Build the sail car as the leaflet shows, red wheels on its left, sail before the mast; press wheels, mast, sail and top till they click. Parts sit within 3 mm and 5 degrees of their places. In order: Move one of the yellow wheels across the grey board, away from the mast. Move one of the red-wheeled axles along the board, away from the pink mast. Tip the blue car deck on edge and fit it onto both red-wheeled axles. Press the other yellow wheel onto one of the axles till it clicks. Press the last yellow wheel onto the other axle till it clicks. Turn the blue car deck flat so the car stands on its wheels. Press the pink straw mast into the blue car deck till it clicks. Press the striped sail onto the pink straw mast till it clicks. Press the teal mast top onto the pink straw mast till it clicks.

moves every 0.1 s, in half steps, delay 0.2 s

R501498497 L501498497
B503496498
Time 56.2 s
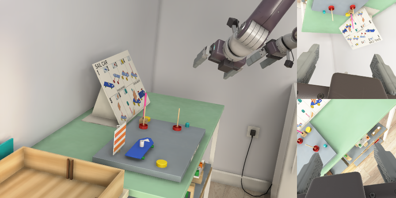C518 R621586656446568549578517561094e654481604 L554572545474559576405472490094e607481491

B511488493
B521476486
B529466481
R492508516 B534460477
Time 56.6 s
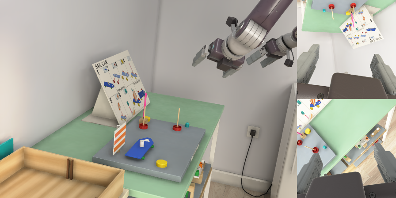C518 R621585661447568551579517559094e653481611 L552571551476559577404472492094e603481499

B535458476
B533460477
B528467481
L506496489 B520477487
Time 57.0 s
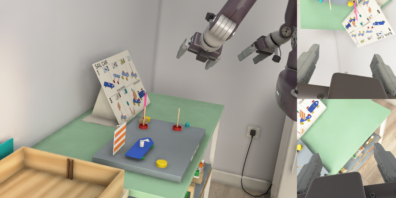C518 R619587687451569554583517553094e648481632 L542572583482560578404472499094e591481523

B510489494
hold
hold
hold
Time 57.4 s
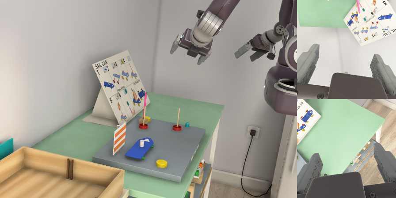C518 R619586695452569555584517551094e647481638 L540572592483560579404472501094e587481532

hold
hold
hold
hold
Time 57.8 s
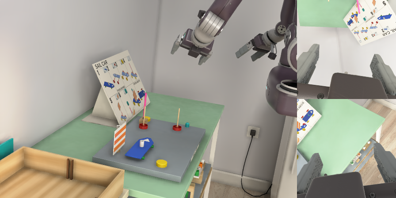C518 R619586694452568555584517551094e647481639 L540572591483559579404472501094e587481532

hold
hold
hold
R500506500e500506500 L500506500e500506500
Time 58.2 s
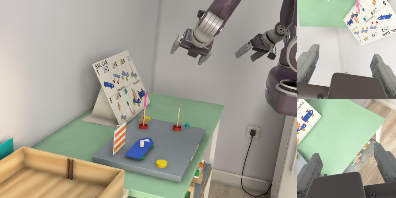C518 R619586694452568555584517551094e647481639 L540572592483559579404472501094e587481532

R500520500e500520500 L500520500e500520500
R499534498e500534500 L501534497e500534500
R501544497e500544504 L501546497e496544502
R501550497e499550509 L499552498e494548502
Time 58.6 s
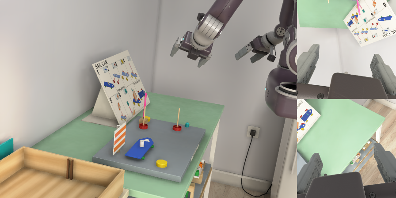C518 R619591694452568555584517551094e647486639 L540576592483560579404472501094e587485532

R501548497e500548504 L500546500e498546501
R501546497e501546502 L502544499e500544500
R502542499e499544498 L501542497e502544499
R502542499e499544498 L501542497e500544500
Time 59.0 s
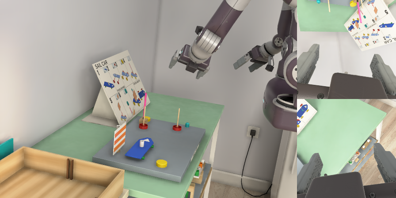C518 R619600694452568555584517551094e647494641 L540586592483559579404472501094e586493532

R501538497e498540496 L501538497e502542499
R499526498e499532487 L501528497e509536496
R499512498e500516489 L499512498e507520497
hold
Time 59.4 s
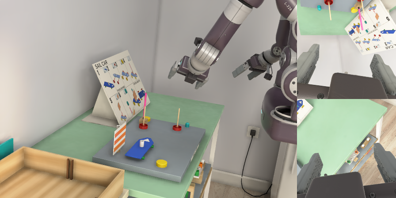C518 R619609694452568555584517551094e647503640 L540595592483559579404472501094e586503532

hold
hold
hold
hold
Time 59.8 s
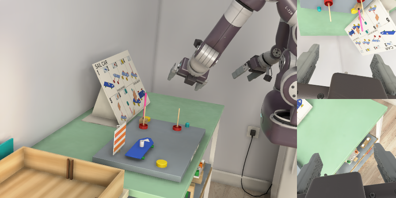C518 R619610694452568555584517551094e647505639 L540596592483559579404472501094e587505532

B507494500
B518485500
B528477499
B532473499
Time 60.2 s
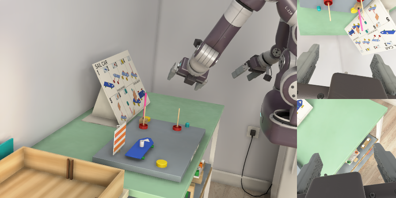C518 R618609696452568556584517551094e644505643 L539595594483559579404472500094e585505536

B529476500
B519485500
L508496488
hold
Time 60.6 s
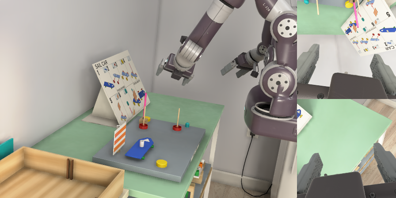C518 R609611712453569555584517551094e638505654 L529597610484560578404473501094e578505547

hold
hold
hold
hold
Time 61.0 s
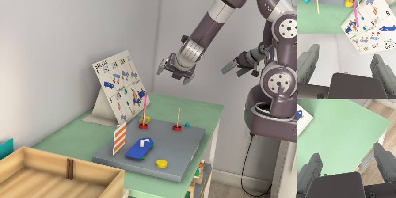C518 R610610710452568556584517551094e637505655 L531596607483559579404472501094e577505548

hold
hold
R492502490501492493464 L500500494497504503460
R478510488505484485500 L495504493494510507460
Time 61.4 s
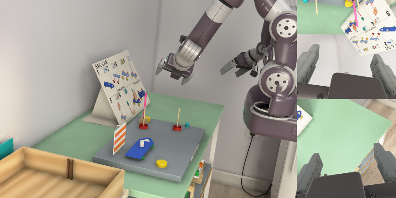C518 R609610711453569555584517551094e636505656 L530596609483560579404472501094e577505549

R468514485507478480500 L491508493492514508463
R462514481507474475500 L489508494490516508500
R461514479507472475500 L487510490488520512500
R466514480505472476500 L486512486485524517500
